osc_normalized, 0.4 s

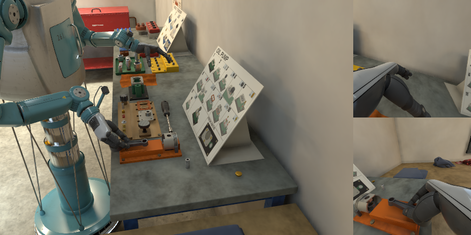R 394 -327 50, 71 12 -69, 16 -99 -1, 3, tips 19 33 124, 16 58 125, 6 45 63. L 460 245 132, 52 -63 -57, -77 -64 0, 96, tips 15 12 123, 21 -106 124, 4 -106 125. Base. Camera 590 -1082 588, -3 86 -50, 100 3 -1

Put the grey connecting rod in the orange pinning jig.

[-0.004, 0.000, -0.026, 0.000, 0.000, 0.000, 1.00, 0.000, 0.000, 0.000, 0.000, 0.000, 0.000, 0.000, 0.000, 0.000, 0.000, 0.000, 0.000, 0.000, 0.000, 0.000, -1.00, 0.000, 0.000, 0.000, 0.000, 0.000, 0.000, 0.000, 0.000, 0.000, 0.000, 0.000, 0.000]
